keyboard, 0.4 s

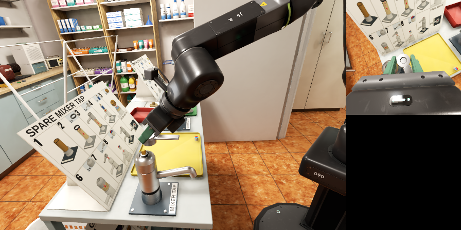R -86 255 405, -58 75 31, 46 -1 89, 39. Camera 1308, -3 45 89, 100 8 0

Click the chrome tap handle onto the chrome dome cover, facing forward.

> a8 r13 s42 q3 x39
